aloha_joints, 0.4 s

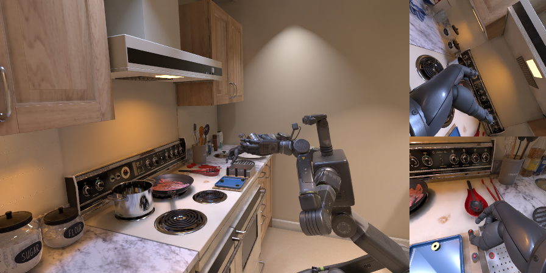R joints 119 29 -92 91 -115 70 -70, 650 -49 112, 29 50 -82, 87 -50 0, 17, tips 15 24 124, 15 69 126, 6 43 74, -10 40 66, -21 39 60. L joints 39 75 39 136 62 -78 138, 394 373 356, 83 -53 17, -55 -83 11, 96, tips 15 12 123, 21 -106 124, 4 -106 125, -13 -107 122, -28 -104 102. Torso joints 171. Base. Camera 117 1536 567, 40 -90 -16, -91 -40 -4
[0.680, 1.311, 0.674, 2.366, 1.075, -1.366, 2.411, 1.00, 0.015, 0.012, 0.123, 0.021, -0.106, 0.124, 0.004, -0.106, 0.125, -0.013, -0.107, 0.122, -0.028, -0.104, 0.102, 2.079, 0.505, -1.600, 1.591, -2.012, 1.217, -1.217, 0.18, 0.015, 0.024, 0.124, 0.015, 0.069, 0.126, 0.006, 0.043, 0.074, -0.010, 0.040, 0.066, -0.021, 0.039, 0.060, 0.171, 0.000, 0.000, 0.000]

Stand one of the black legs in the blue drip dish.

[0.680, 1.311, 0.674, 2.366, 1.075, -1.367, 2.411, 1.00, 0.015, 0.012, 0.123, 0.021, -0.106, 0.124, 0.004, -0.106, 0.125, -0.013, -0.107, 0.122, -0.028, -0.104, 0.102, 2.007, 0.489, -1.634, 1.595, -2.095, 1.169, -1.162, 0.18, 0.015, 0.025, 0.124, 0.015, 0.069, 0.125, 0.006, 0.043, 0.075, -0.010, 0.041, 0.066, -0.021, 0.039, 0.060, 0.171, 0.000, 0.000, 0.000]
